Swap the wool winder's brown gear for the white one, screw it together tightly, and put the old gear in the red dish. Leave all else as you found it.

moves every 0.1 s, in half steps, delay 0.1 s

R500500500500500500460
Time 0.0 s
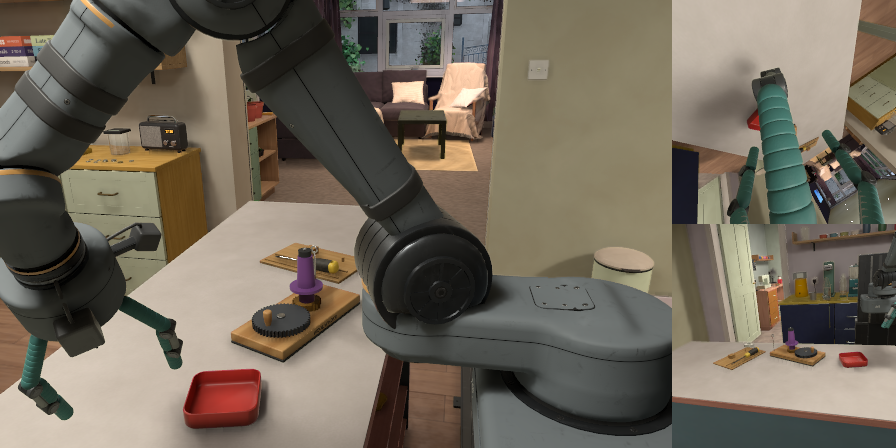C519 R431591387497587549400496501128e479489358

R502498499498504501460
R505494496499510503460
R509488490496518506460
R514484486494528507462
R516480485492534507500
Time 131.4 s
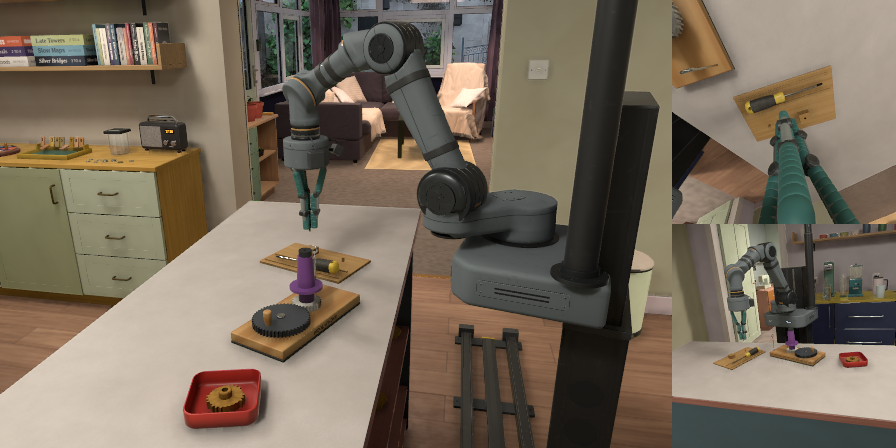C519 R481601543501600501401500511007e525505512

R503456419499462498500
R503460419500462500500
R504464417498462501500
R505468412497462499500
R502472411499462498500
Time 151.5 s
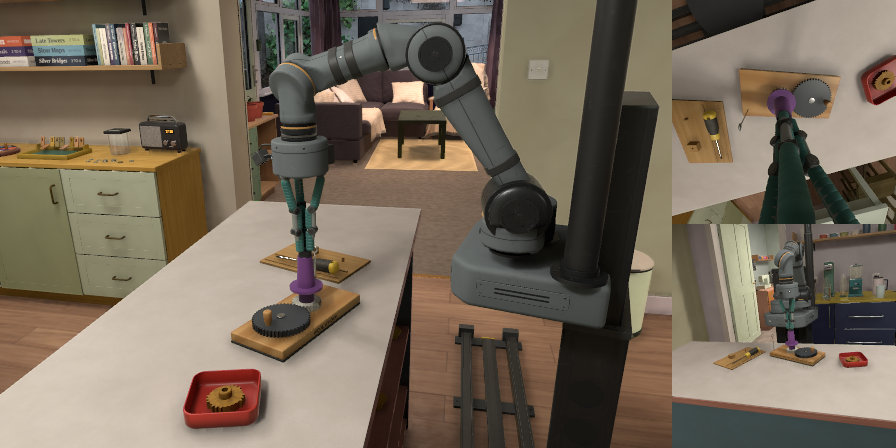C519 R481592486501600499513499401007e538507475

R500496500500564500508
R500496500500522500500
hold
hold
R502500499500500500500
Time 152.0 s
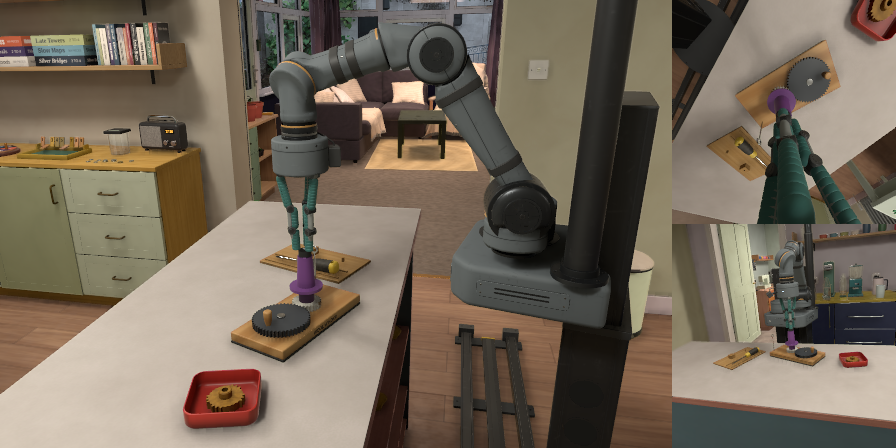C519 R481592486501600500465500407015e539507475

hold
hold
hold
R500500500500454500500
R500500500500408500500
R498500501500390500500
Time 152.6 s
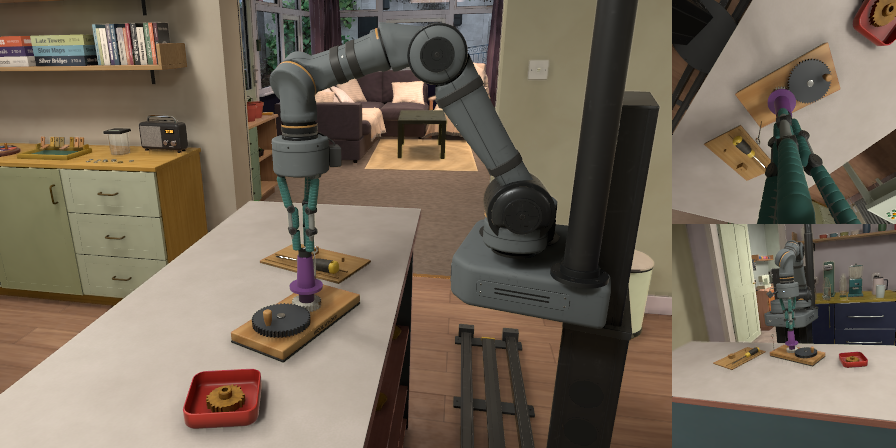C519 R481592486501600500477500403015e539507475

R500500500500390500500
R500500500500390500500
R501500502500390500500
R500500500500390500500e500500500
R500500500499390498500
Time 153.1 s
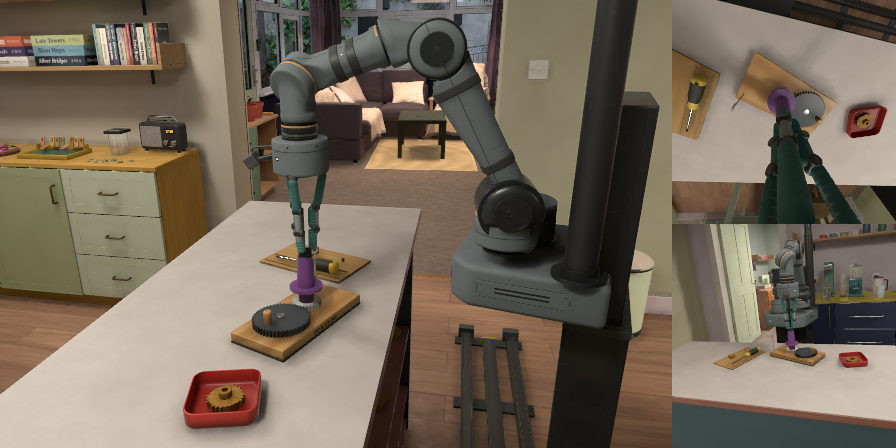C519 R481592486500600500571500430015e539505476

R502500499499390498500
R500500500498390501500
R498500501498390501500
R500500500500390500500
R500500500500390500500
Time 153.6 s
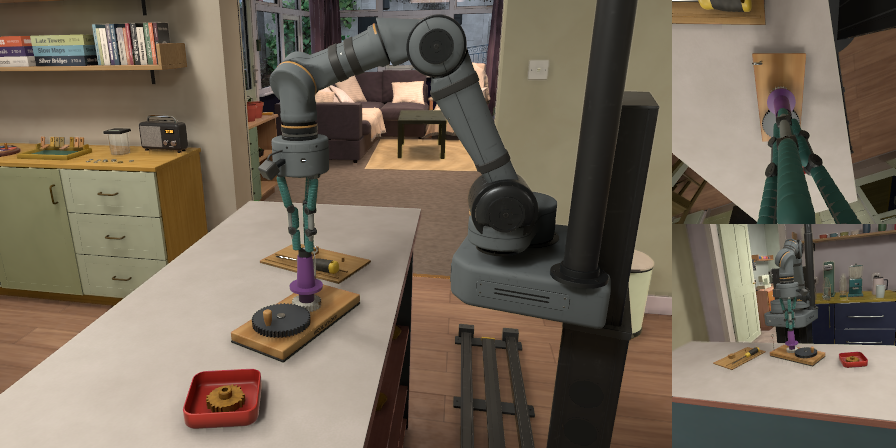C519 R481592486501600500597499525015e538504476

R500500500499390498500
R500500500497390499500e498502501
R500500500498390501500
R502500499500390500500
R500500500500390500500
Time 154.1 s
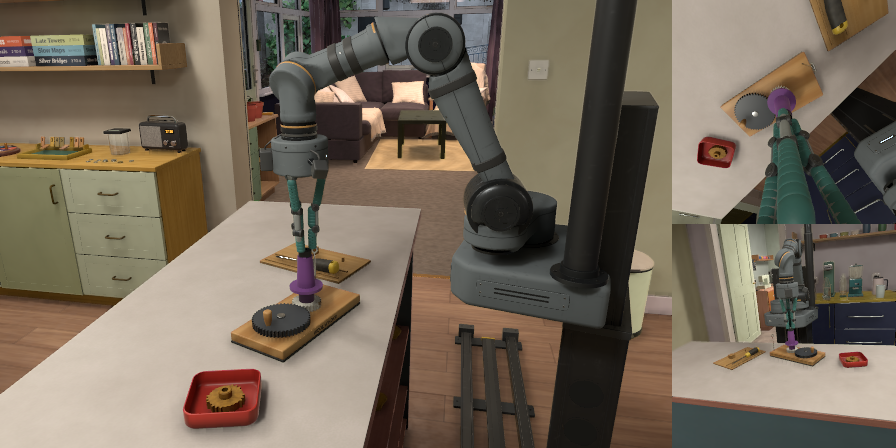C519 R481592486500600500529500596015e538503477

R498500501500390500500
R500500500500390500500
R500500500500390500500
R501502502499390498500
R501502502499390498500
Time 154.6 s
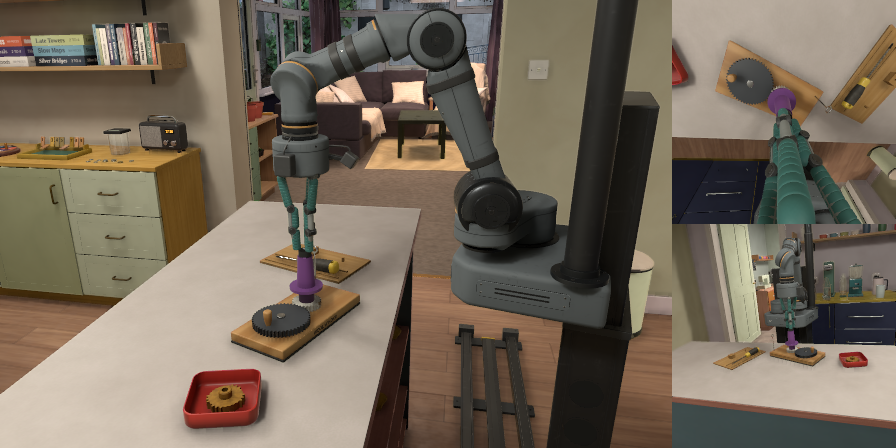C519 R481592486500600500433500574015e538502478

R500502500500390500500
R500502500500390500500e499500503
R500500500500390500500
R500500500497390499500
R500500500497398499485
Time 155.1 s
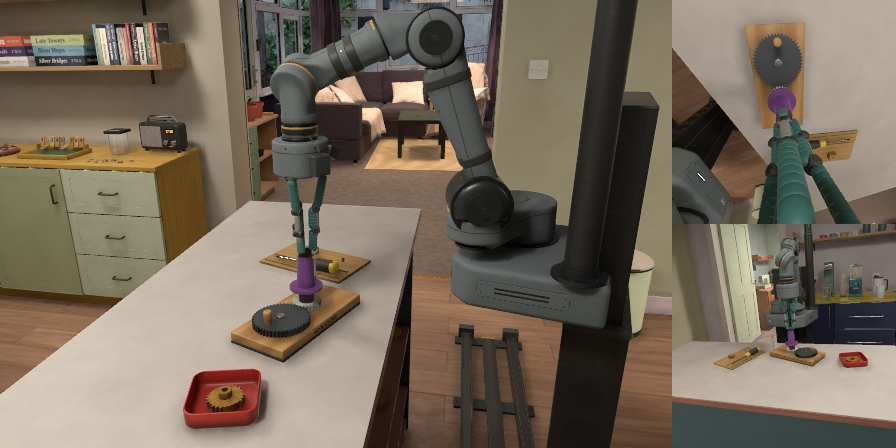C519 R481592486500600500402501481015e538501480

R498502501500436500500
R500500500500484500500
R500500500500542500500
R501500502500588500500
R501498502502608499500
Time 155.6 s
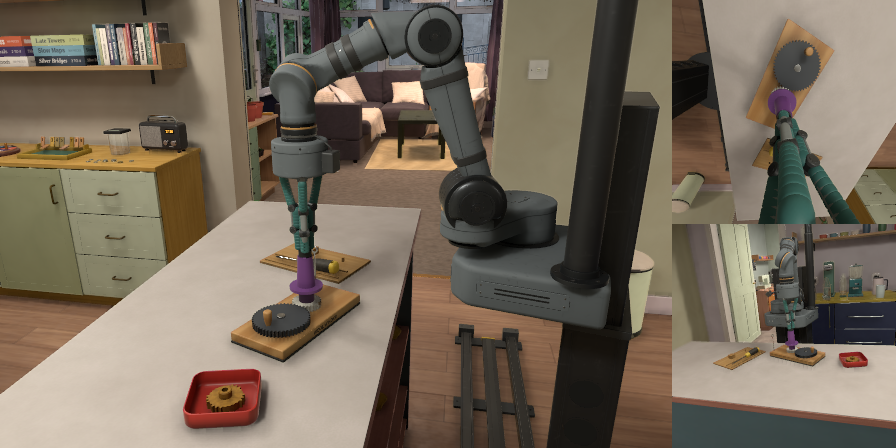C519 R481592486501600500415501448008e538500482

R501498502502610499500e501506485
R501498502500610500500
R501498502501610502500
R501498502502610499500
R501498502502610499500
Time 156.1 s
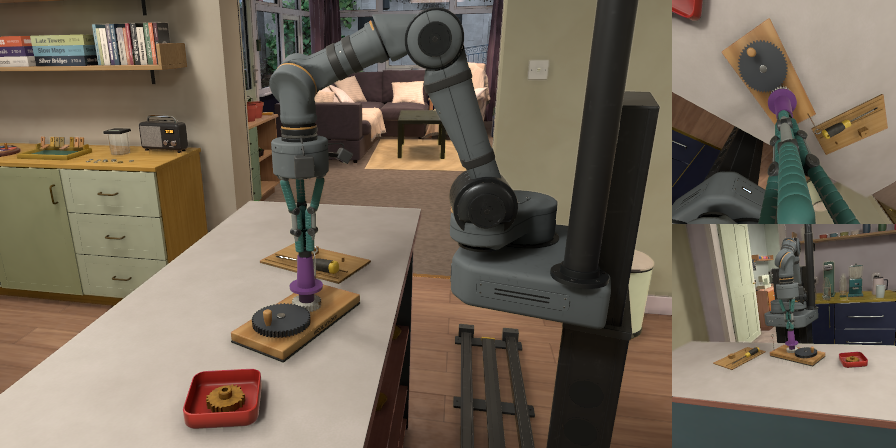C519 R481592486501600499411501545007e538501479

R501498502502610499500
R501498502501610502500
R501498502500610500500
R501498502500610500500
R501498502502610499500
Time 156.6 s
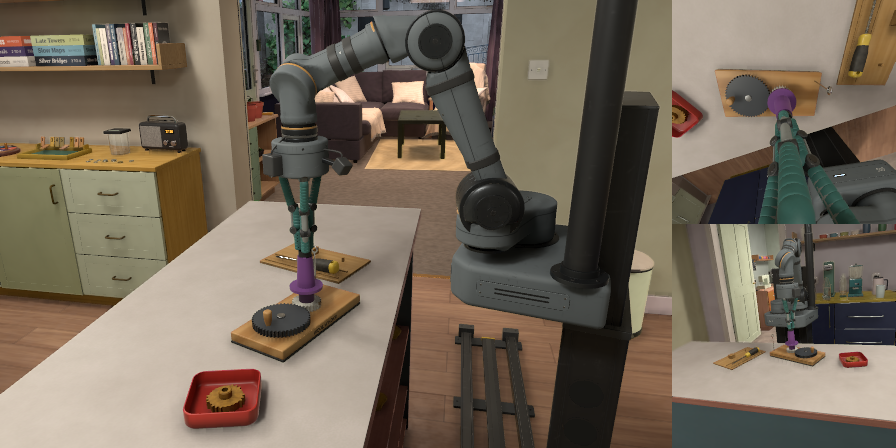C519 R481592486501600500492501600007e538502478

R501498502502610499500e503508490
R501498502502610499500
R501498502503610501500
R501498502503610501500
R501498502501610502500
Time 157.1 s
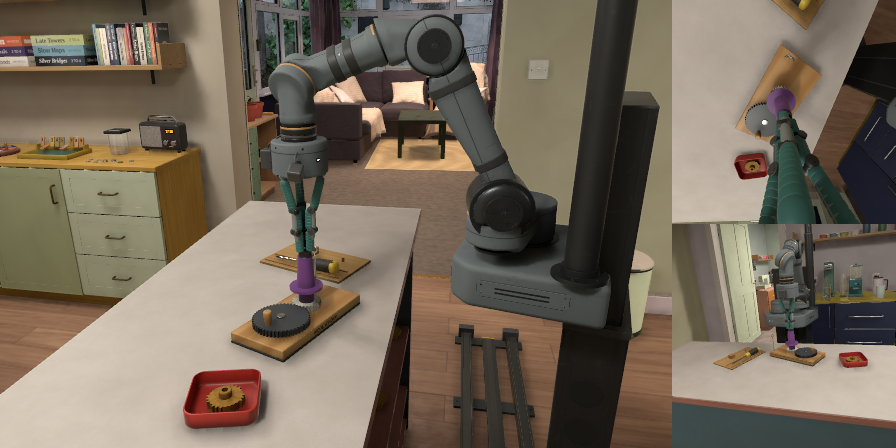C519 R481592486501600500581499558007e538504476

R501498502500610500500
R501498502500610500500
R500498500502610499500
R500498500502610499500
R501498502500610500500e505510496
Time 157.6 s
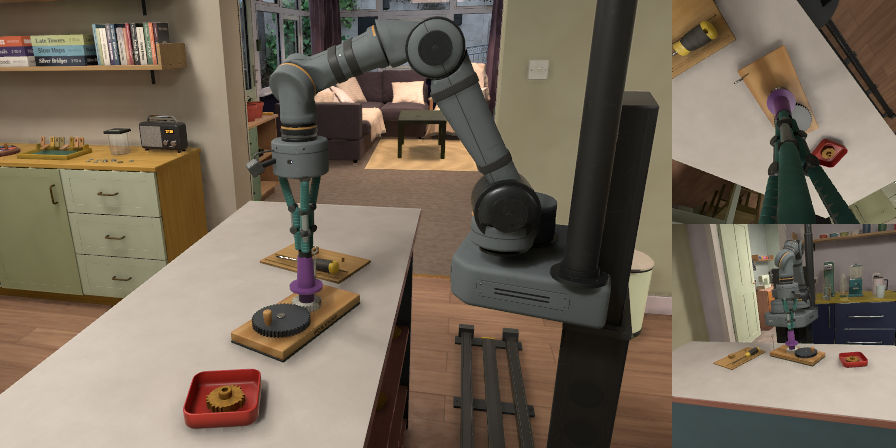C519 R481592486501600500592499460006e538505476

R501498502501610502500
R501498502503610501500
R500498500502610499500
R501498502502610499500
R501496502500602500510
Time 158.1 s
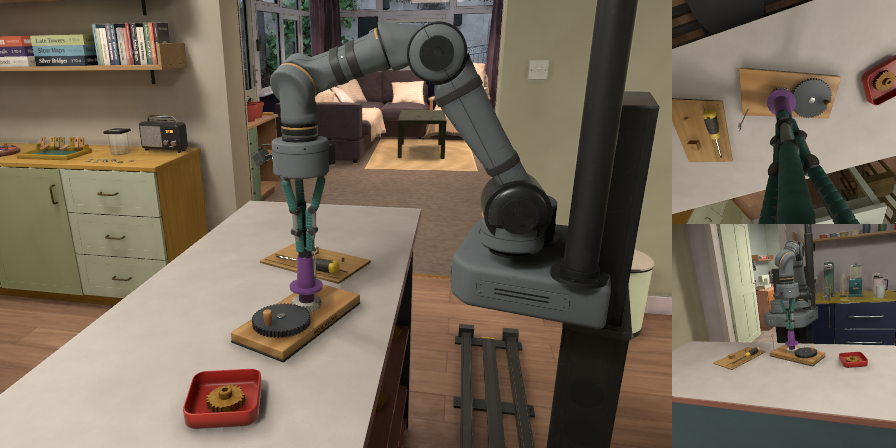C519 R481593486500600500513500401006e539507475

R501496502500566500508
R500496500
hold
R499500498
R500500500500500500500
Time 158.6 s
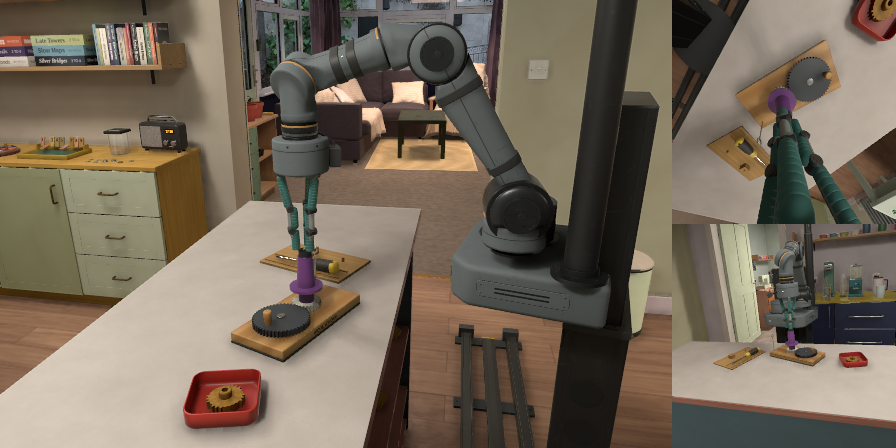C519 R481592486500600500465500406016e539507475

hold
hold
hold
R500500500500454500500
R500500500500408500500
R500500500500392500500
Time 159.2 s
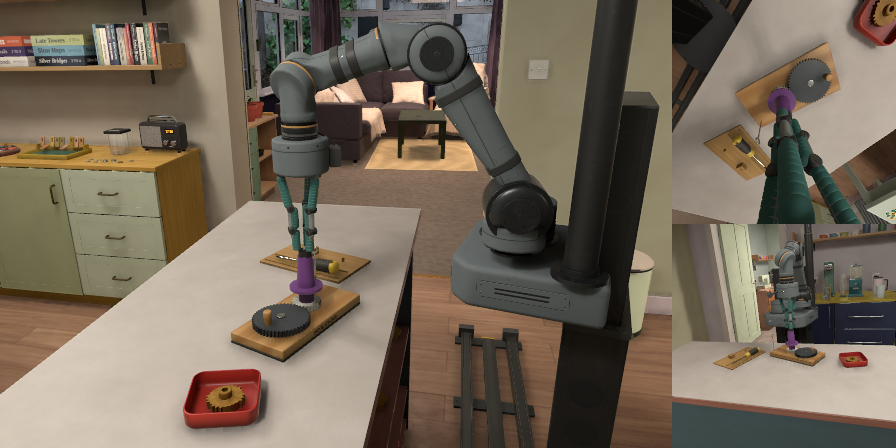C519 R481592486500600500477500403015e539507475

R500500500500390500500e498500501
R500500500500390500500
R502500499500390500500
R500500500500390500500
R500500500499390498500
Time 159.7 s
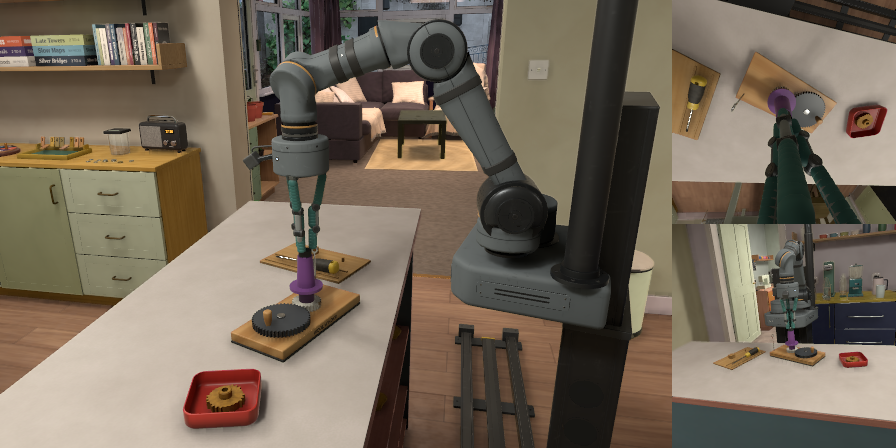C519 R481592486500600500571500430015e539506475

R500500500499390498500
R500500500498390501500
R500500500498390501500
R500500500500390500500e500498500
R500500500500390500500
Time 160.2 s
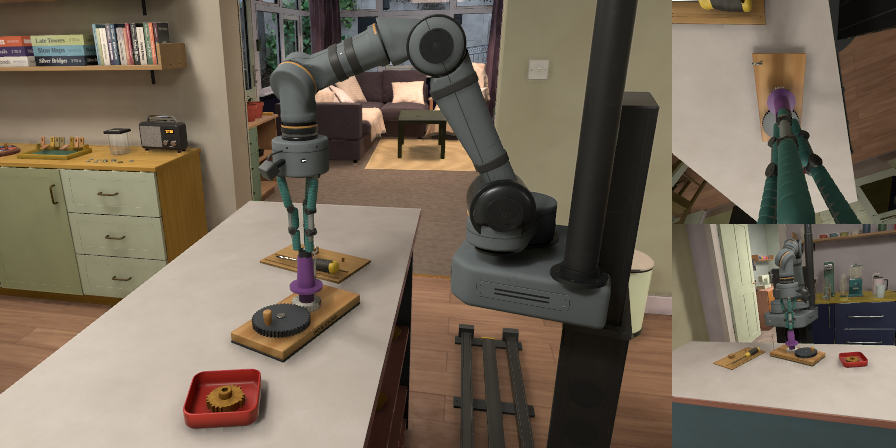C519 R481592486500600500597500525015e538504476

R500500500499390498500
R500500500499390498500
R500502500498390501500
R500500500498390501500
R500498500500390500500e498500501
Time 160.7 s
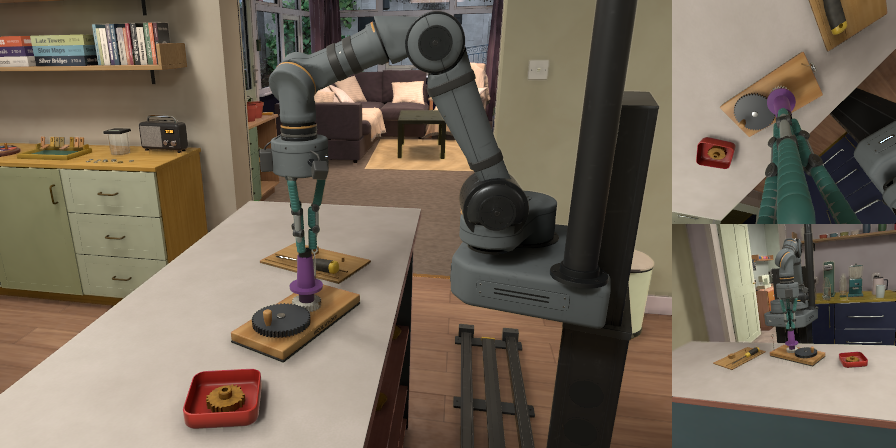C519 R481592486500600500529500596015e538503477

R500500500500390500500
R500500500500390500500
R501500502500390500500
R501502502499390498500
R500504500499390498500
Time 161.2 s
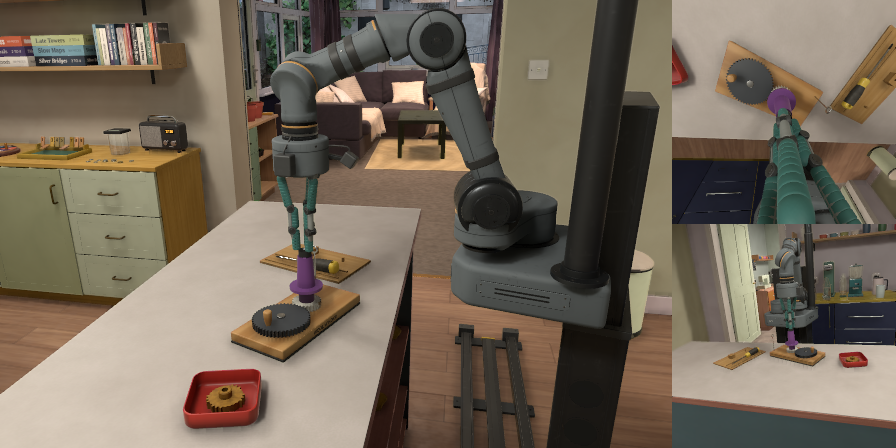C519 R481592486500600500433500574015e538502479

R499502498500390500500
R500502500500388500500e501498502
R500502500500388500500
R502502499499390498500
R500502500499398498485
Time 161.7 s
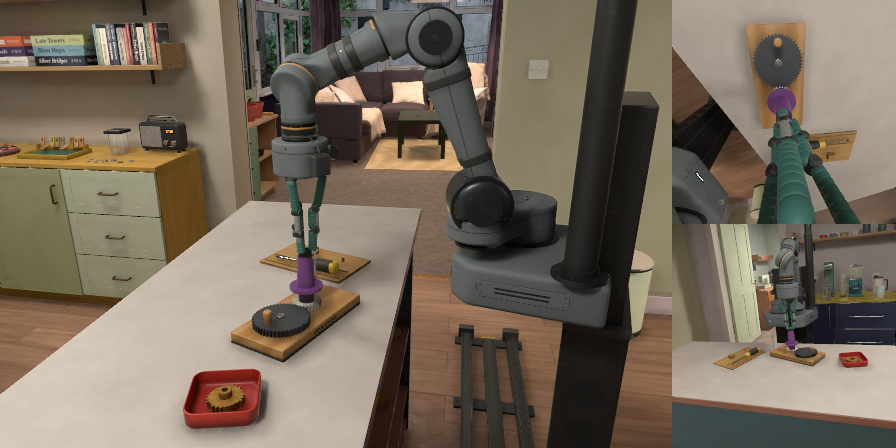C519 R481592486500600500402500480015e538501480

R501502502498436501500
R502502499500484500500
R502502499500542500500
R501500502500588500500
R501500502500608500500
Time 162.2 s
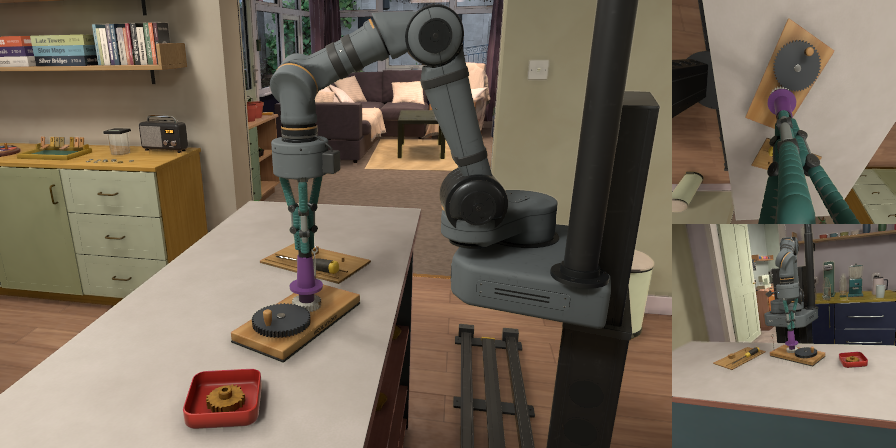C519 R481592486500600500415500447008e538500482

R501500502502612499500e499508486
R501500502502610499500
R501500502500610500500
R501500502500612500500
R501500502500612500500
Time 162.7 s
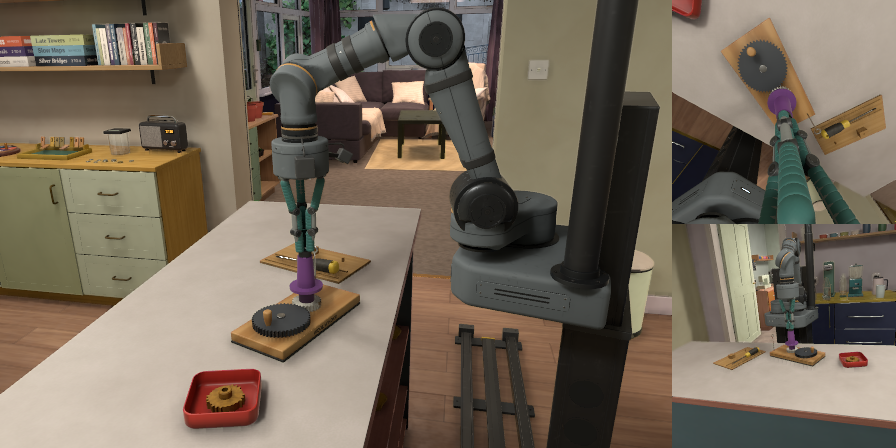C519 R481592486500600500410500544007e538502479

R501500502500610500500
R501500502500610500500
R501500502502612499500
R501500502502612499500
R501500502500610500500
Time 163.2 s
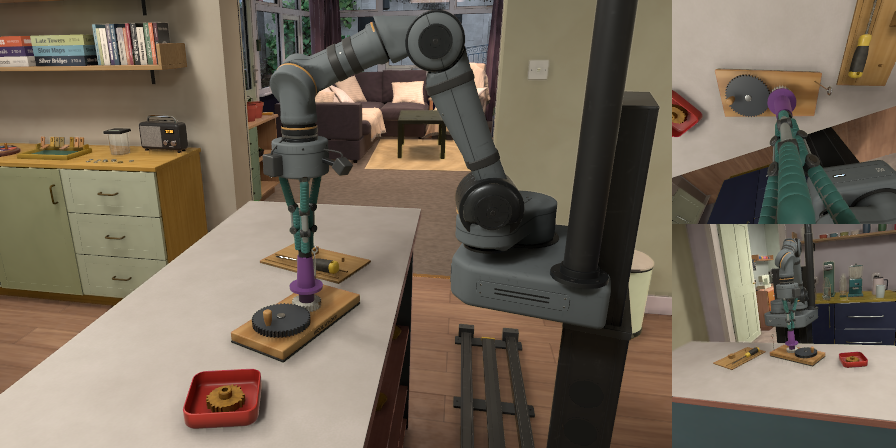C519 R481593486501600500492500600007e538502478

R501500502500612500500e503510490
R501500502500610500500
R501500502502610499500
R501500502502610499500
R501500502502612499500
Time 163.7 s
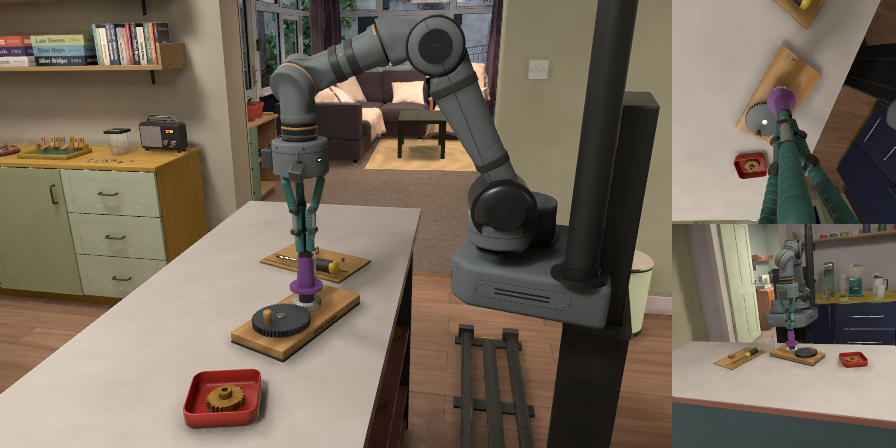C519 R481592486501600500581500559007e538504476

R501500502503612501500
R501500502500612500500
R500500500500610500500
R500500500502610499500
R500500500502610499500
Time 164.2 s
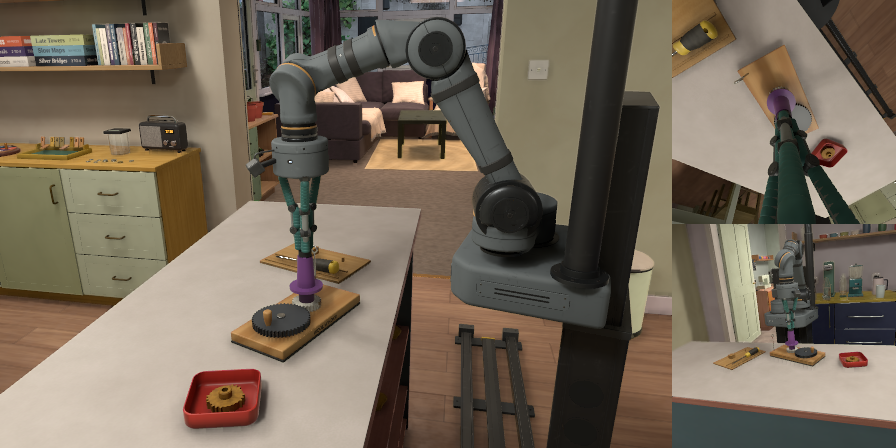C519 R481592486501600499592499461007e538505476

R500500500500612500500
R500500500500612500500
R500500500502610499500e502512495
R500500500502610499500
R500500500502604499510
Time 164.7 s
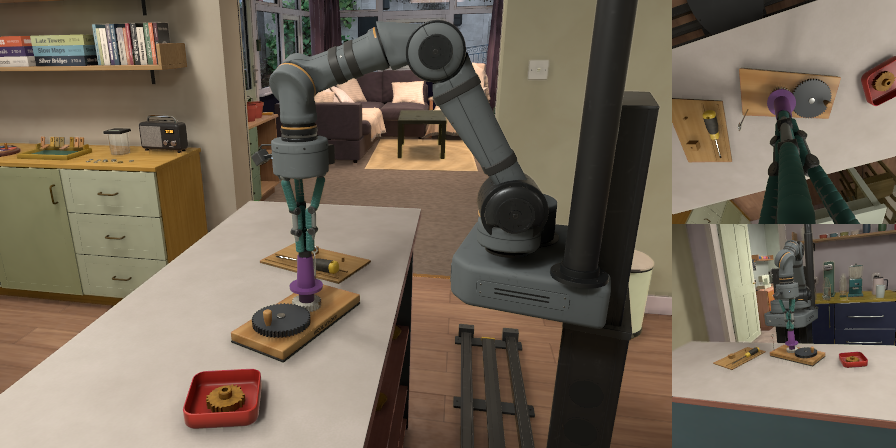C519 R481592486501600500514499401007e538507475

R501498502500566500508
hold
hold
hold
hold
hold
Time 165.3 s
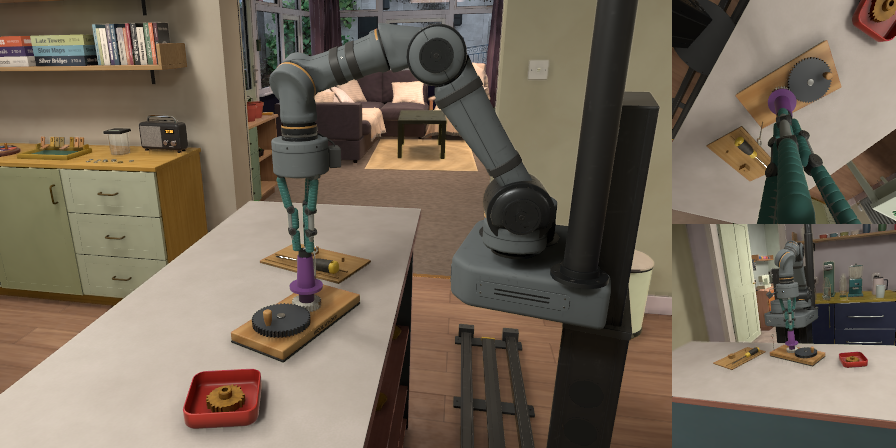C519 R481592486501600500465500406015e539507475

R500500500500456500500
R500500500500412500500
R500500500500396500500
R500500500500396500500
R499500498498394501500
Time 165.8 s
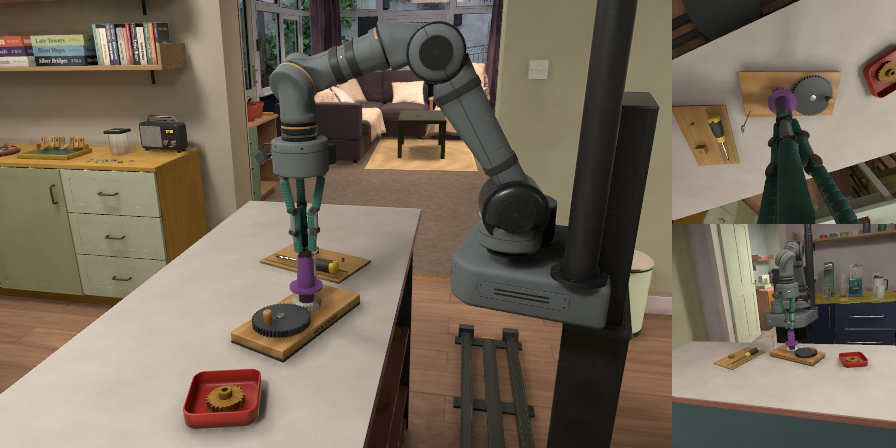C519 R481592486501600500525500403015e538506475

R500500500498394501500
R500500500500394500500
R500500500500394500500e499502498
R500500500500394500500
R502500499500394500500
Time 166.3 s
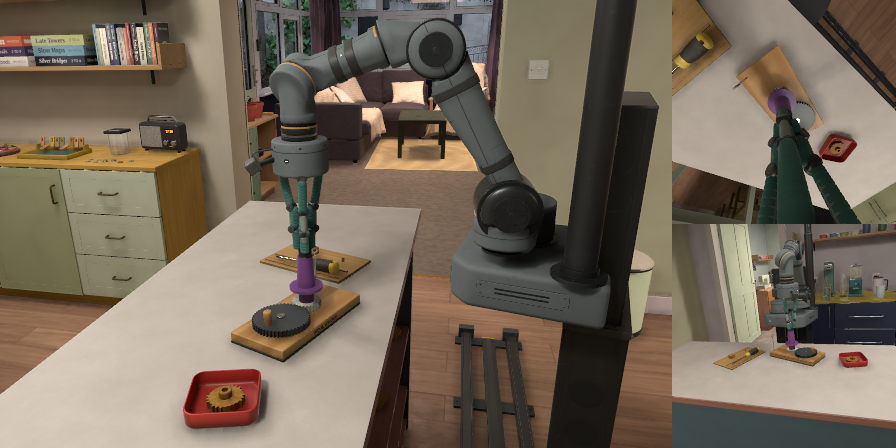C519 R481592486501600500595499468015e538505476

R501500502500396500500
R498500501497396499500
R500500500499394498500
R500500500500394500500
R500500500498396501500
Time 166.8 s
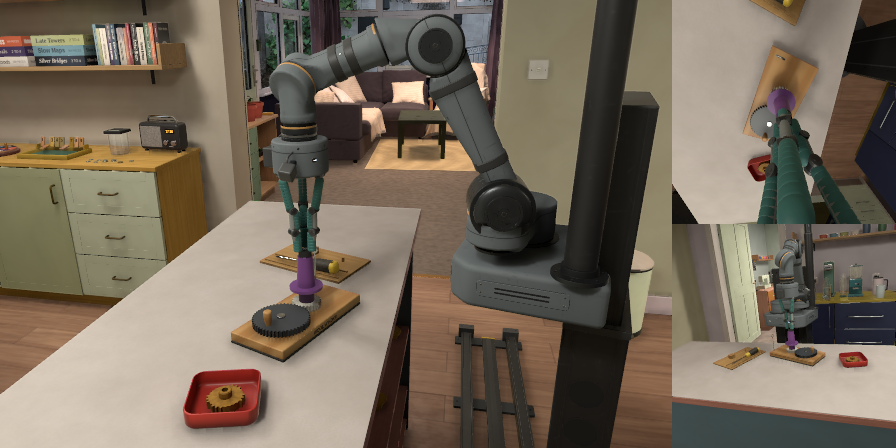C519 R481592486501600500579499561015e538504476

R500500500498394501500
R500500500500394500500
R500500500500394500500e498500501
R500500500499396498500
R500500500500396500500
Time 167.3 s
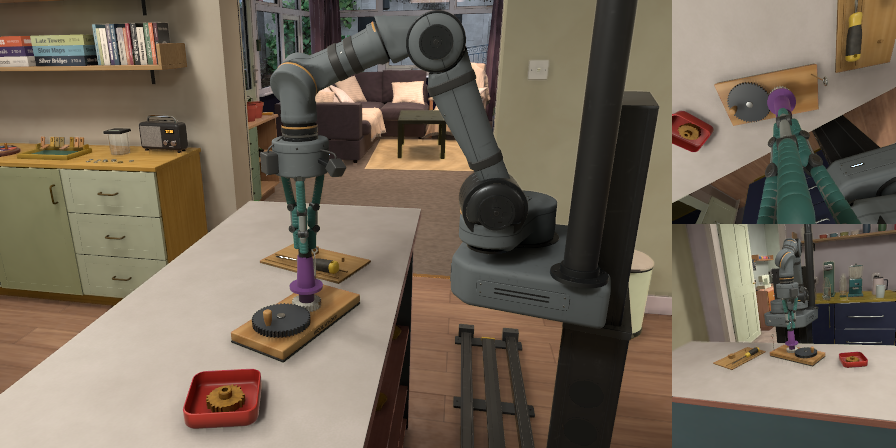C519 R481592486500600500493500600015e538502477

R500502500500396500500
R500502500500394500500
R499500498500394500500
R500500500499394498500
R500500500499394498500e497500503
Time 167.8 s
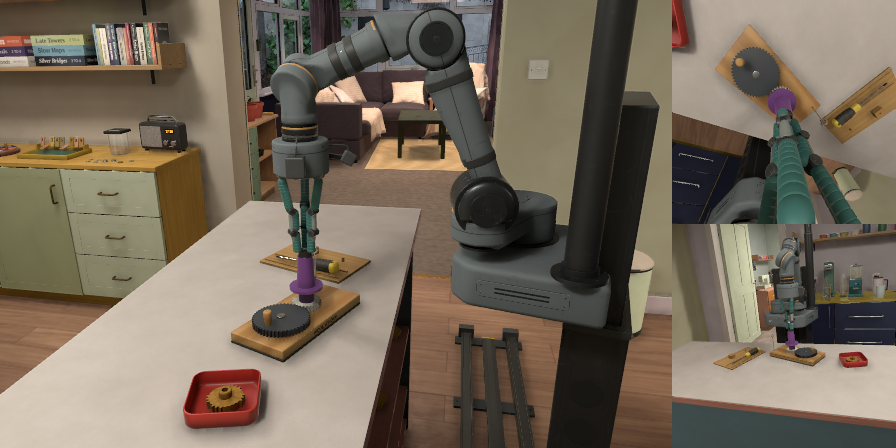C519 R481592486500600500413500549015e538501479

R500500500498402501500
R501500497500440500500
R500500500500478500500
hold
R500500500500500500485
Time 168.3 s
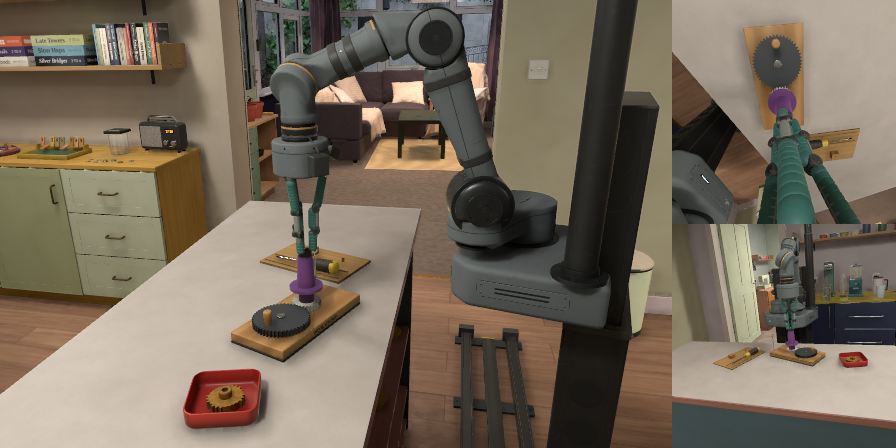C519 R481592486500600500400500494015e538501480

hold
R500500500
hold
hold
hold
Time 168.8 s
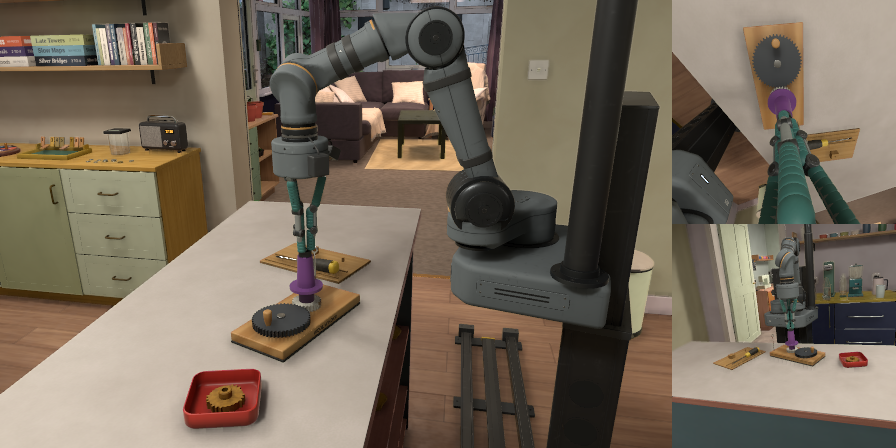C519 R481592486501600500400501494007e538501480

R500500500500508500500
R500500500500544500500
R500500500500584500500
R500500500500602500500
R500500500500604500500
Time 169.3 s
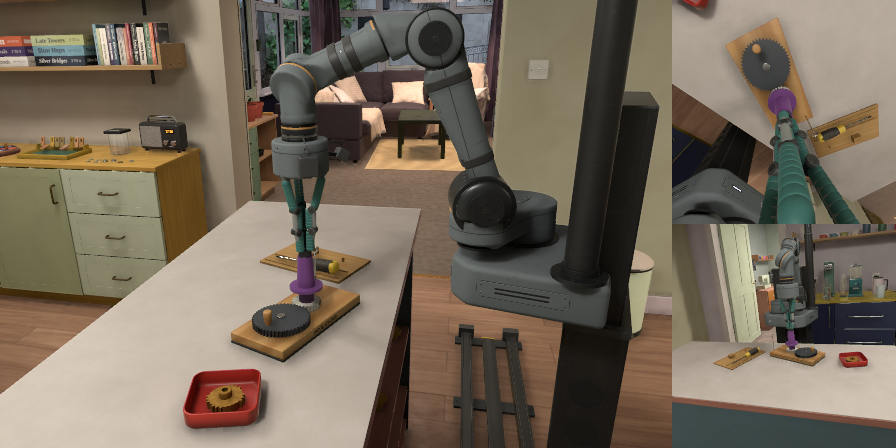C519 R481592486501600500406501535007e538501479

R500500500500604500500
R500500500500606500500
R500500500500606500500
R500500500500606500500
R500500500500606500500e501508491
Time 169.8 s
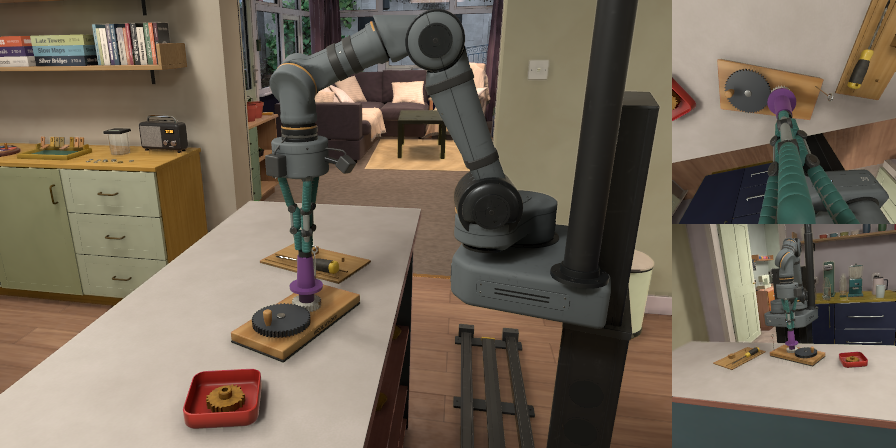C519 R481592486501600500477500597007e538502478

R500500500500606500500
R500500500502606499500
R500500500502606499500
R500500500500606500500
R500500500501606502500
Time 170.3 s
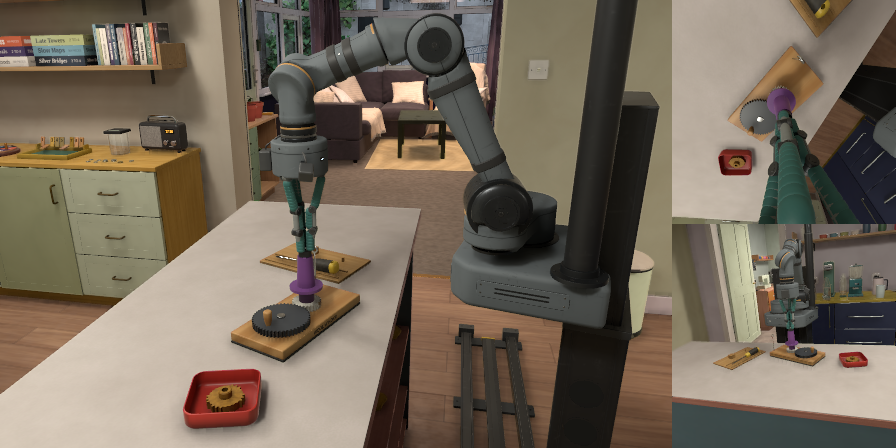C519 R481592486501600500568499573007e538504477

R500500500502606499500
R500500500502606499500
R500500500500606500500
R500498500501598502510
R500498500500562500508
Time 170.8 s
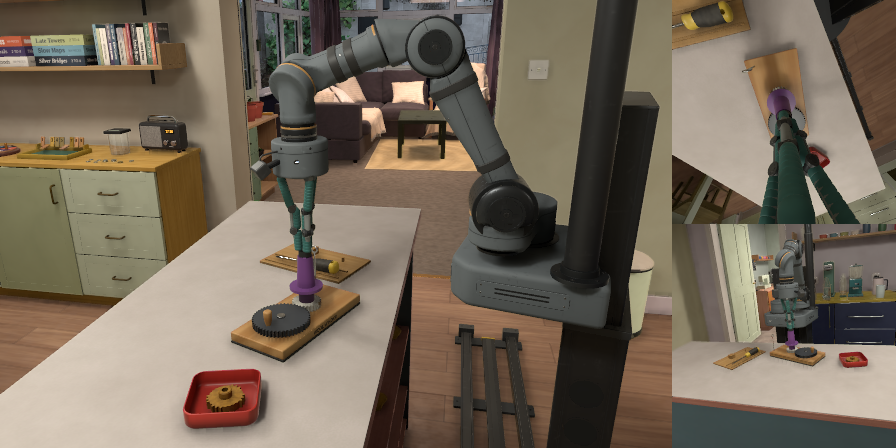C519 R481592486501600500599499484007e538504476

R500496500500524500500
R500498500e501504497
Re500508496
hold
hold
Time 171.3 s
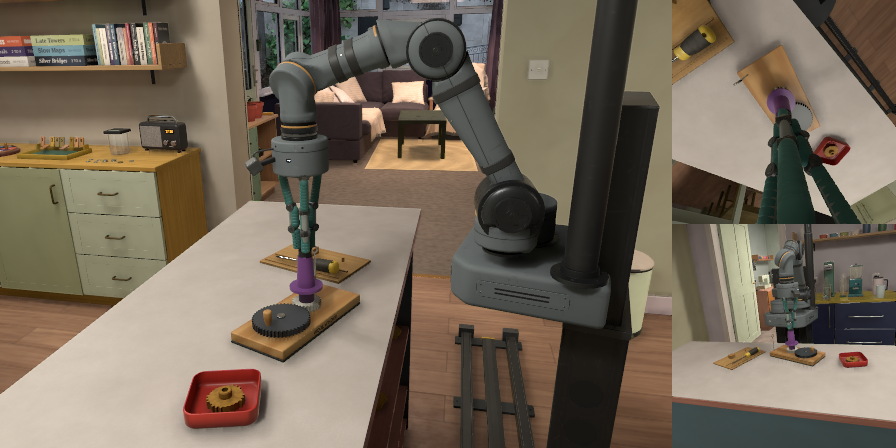C519 R481592486501600500594499466015e538505476

hold
hold
hold
R500502500500462500500
R500502500500424500500
R500502500500408500500
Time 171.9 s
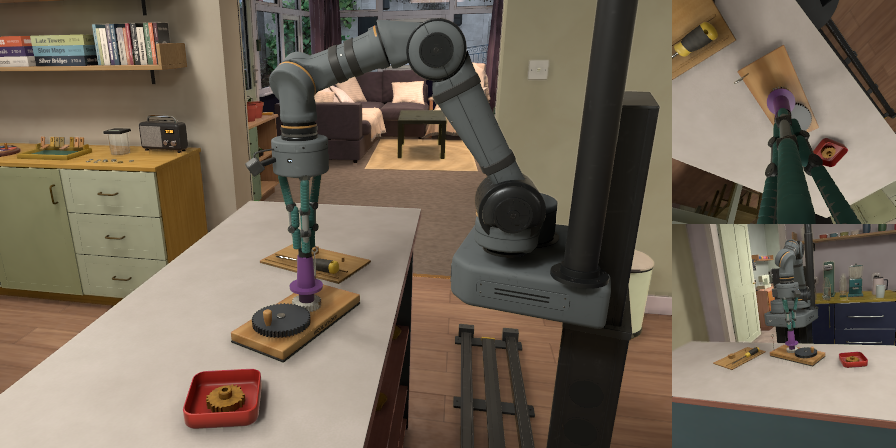C519 R481592486501600500597499476015e538505476

R500502500500408500500
R500500500500408500500
R501500502498416501500
R500500500498448501500
R500500500500480500500
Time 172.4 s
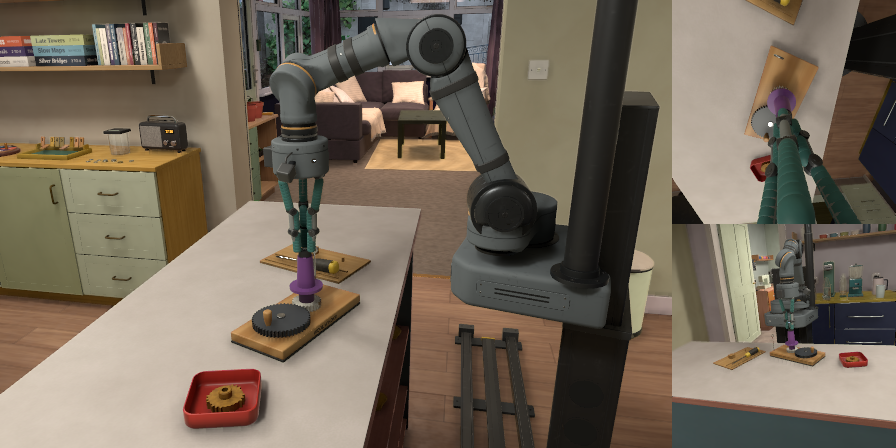C519 R481592486500600500583500556015e538504476

hold
R500502500
R500502500500502500485
hold
hold
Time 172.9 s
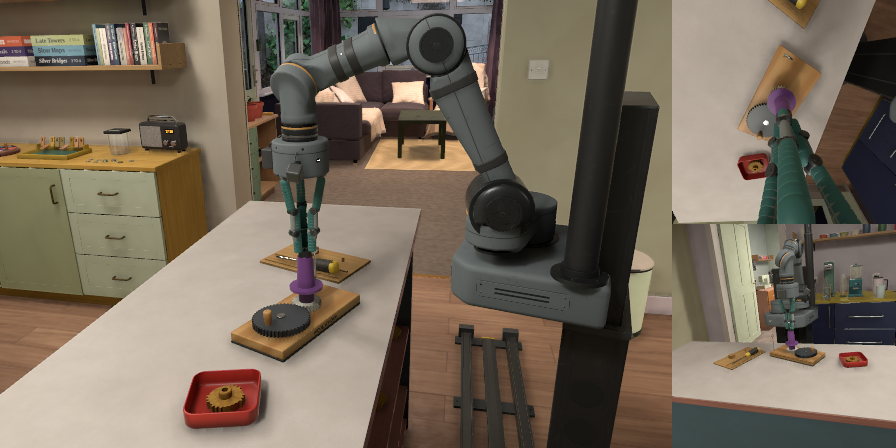C519 R481592486500600500577500563015e538504476

R500500500
hold
hold
hold
hold
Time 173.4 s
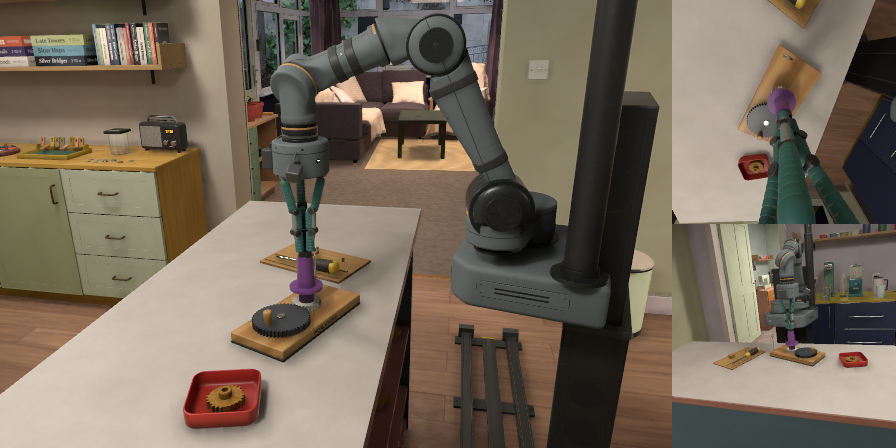C519 R481593486500600500578500563007e538504476

R500500500500506500500
R500498500500536500500
R501498502500570500500
R501498502500586500500
R500498500500590500500
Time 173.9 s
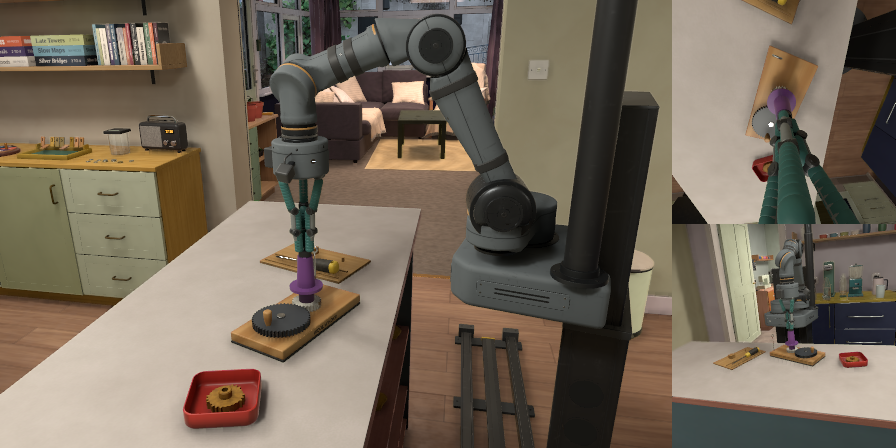C519 R481593486501600500591500541007e538504476

R500500500500590500500
R500500500500582500510
R500498500500552500508
R500496500
hold
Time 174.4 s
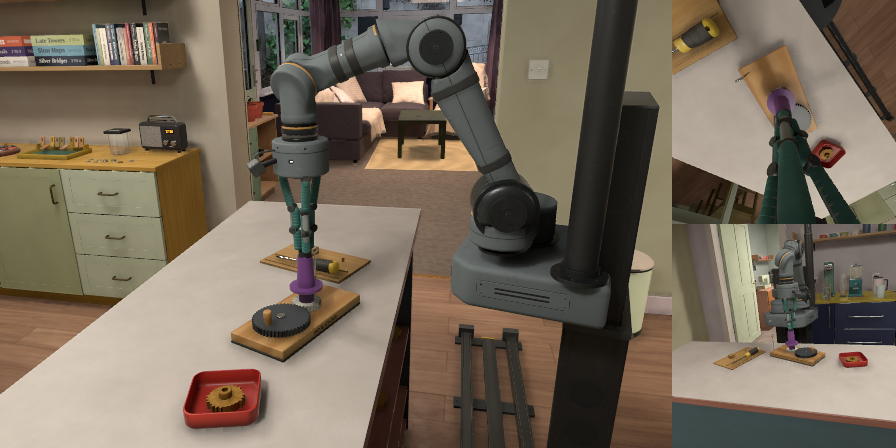C519 R481592486500600500595499470013e538504476

R500500500500500500500
hold
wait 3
R500500500500458500500e499504498
R500500500500418500500
R502500499500402500500
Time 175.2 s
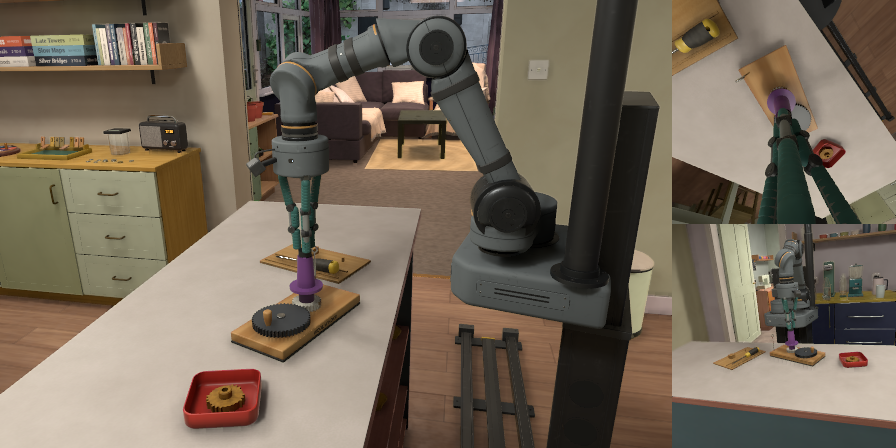C519 R481592486500600500598500480015e538505476

R500500500500402500500
R498500501500402500500
R500500500500400500500
R500500500500400500500
R500502500499402498500
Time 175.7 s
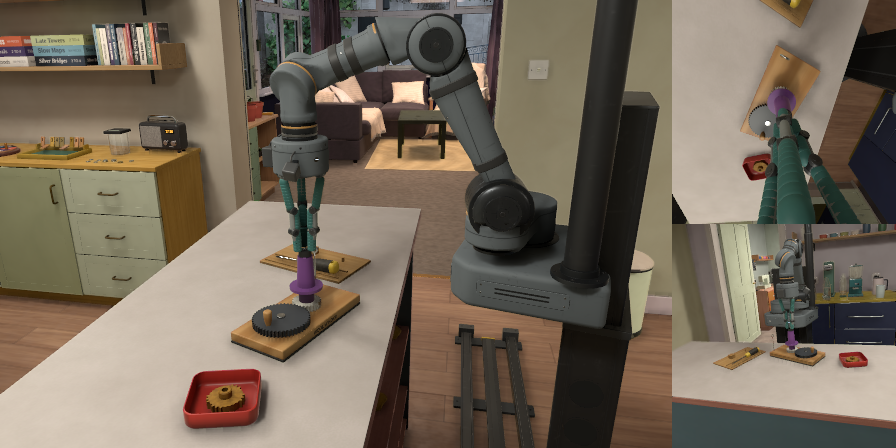C519 R481592486500600500575500566015e538503477

R500502500499402498500e498502501
R501502502498402501500
R502500499498402501500
R500500500500400500500
R498502501500400500500
